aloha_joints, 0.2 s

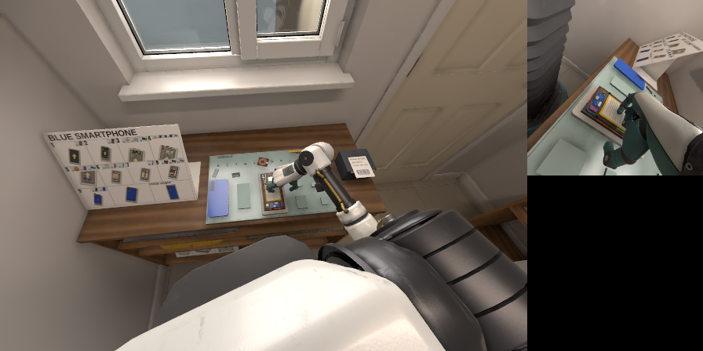R joints -3 27 111 61 -87 -60, 354 -237 41, 1 1 -100, 28 96 2, 37, tips 15 10 114, 15 82 113, 6 44 74, -10 40 66, -21 39 60. Torso joints 380. Base. Camera 61 -31 708, 49 -21 -85, -39 -92 0
[-0.048, 0.464, 1.944, 1.065, -1.519, -1.054, 0.39, 0.015, 0.010, 0.114, 0.015, 0.082, 0.113, 0.006, 0.044, 0.074, -0.010, 0.040, 0.066, -0.021, 0.039, 0.060, 0.380, 0.000, 0.000, 0.000]

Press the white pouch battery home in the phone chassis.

[-0.056, 0.467, 1.965, 1.056, -1.522, -1.032, 0.32, 0.016, 0.015, 0.107, 0.016, 0.079, 0.108, 0.006, 0.043, 0.074, -0.010, 0.040, 0.066, -0.021, 0.039, 0.059, 0.380, 0.000, 0.000, 0.000]
